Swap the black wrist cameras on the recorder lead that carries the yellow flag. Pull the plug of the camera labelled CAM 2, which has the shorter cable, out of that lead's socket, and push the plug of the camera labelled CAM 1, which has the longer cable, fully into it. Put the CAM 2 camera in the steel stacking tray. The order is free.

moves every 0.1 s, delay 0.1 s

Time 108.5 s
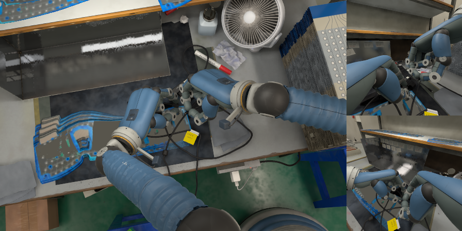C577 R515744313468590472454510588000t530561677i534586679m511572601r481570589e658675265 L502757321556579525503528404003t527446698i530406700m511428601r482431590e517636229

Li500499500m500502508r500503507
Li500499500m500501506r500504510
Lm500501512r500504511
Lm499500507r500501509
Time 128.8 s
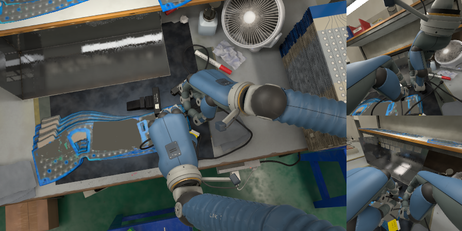C577 R515743313469592474456510589000t530562677i534586679m511572601r481569590e656674264 L505738306502586550543545421000t528440698i530409701m511428602r482431590e564605222

Rt502511495i502489494
R500498497t502513494i502487493
Rt503515493i502486492
Rt503517491i502484490
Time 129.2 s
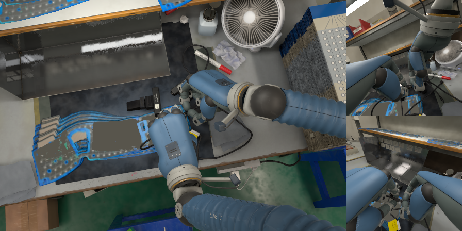C577 R514743313469592474456510589000t530562677i534586679m511572601r481569590e655674264 L505738306502586550543545421000t527440698i530409701m511428602r482431590e564605222

Rt503519490i503482489
Rt504520490
hold
hold
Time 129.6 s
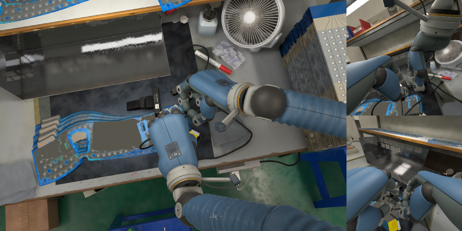C577 R514743313469592474456510589000t530562677i537586679m511572601r481569590e655674264 L505738306502586550543545421000t527440698i530409701m511428602r482431590e564605222

R500497498
hold
hold
R499497497
